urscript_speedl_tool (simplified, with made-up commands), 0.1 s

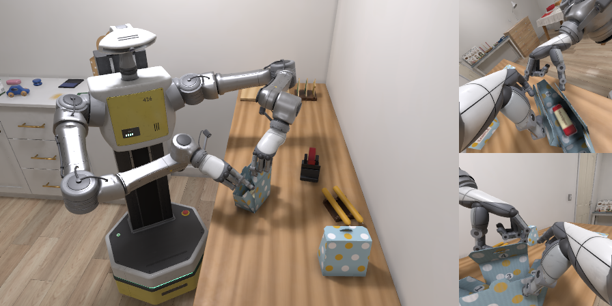R 35 692 874, 74 67 7, 38 -32 -87, 69, tips 9 -7 133, 16 110 135, 7 47 80, -11 43 71. L 94 674 910, -8 100 3, 53 2 85, 31, tips 14 -18 123, 16 -83 124, 7 -47 80, -11 -43 71. Base. Camera 1643, -1 55 83, 100 1 0

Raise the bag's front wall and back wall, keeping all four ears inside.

right: speedl(in_tool([0.018, -0.003, 0.037, 0.60, 0.11, -0.33]), a=5)
right: rq_move(97)
right: set_thumb([0.004, 0.016, 0.005])
right: set_index([0.000, -0.014, 0.003])
right: set_middle([0.000, 0.000, 0.000])
right: set_ring([0.000, 0.000, 0.000])
left: speedl(in_tool([0.000, 0.000, 0.000, 0.00, 0.00, 0.00]), a=5)
left: rq_move(178)
left: set_thumb([0.000, 0.000, 0.000])
left: set_index([0.000, 0.000, 0.000])
left: set_middle([0.000, 0.000, 0.000])
left: set_ring([0.000, 0.000, 0.000])
set_base([0.000, 0.000, 0.00])
